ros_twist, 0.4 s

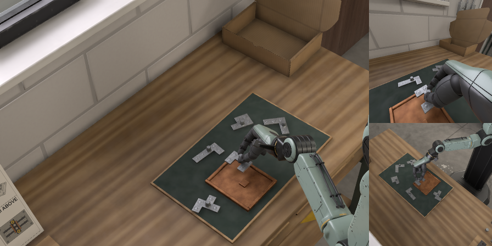R 578 -175 68, 41 37 -83, 66 -76 -1, 0, tips 20 43 148, 21 71 150, 8 54 76, -14 52 68. Base. Camera -140 700 1479, 49 -45 -74, -71 -70 -5

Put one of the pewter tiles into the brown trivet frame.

twist: {linear: {x: -0.004, y: -0.006, z: -0.006}, angular: {x: 0.00, y: 0.00, z: 0.00}}
gripper: {position: 0.000}
thumb: {thumb_x: 0.000, thumb_y: 0.000, thumb_z: 0.000}
index: {index_x: 0.000, index_y: 0.000, index_z: 0.000}
middle: {middle_x: 0.000, middle_y: 0.000, middle_z: 0.000}
ring: {ring_x: 0.000, ring_y: 0.000, ring_z: 0.000}
cmd_vel: {linear: {x: 0.000, y: 0.000}, angular: {z: 0.000}}
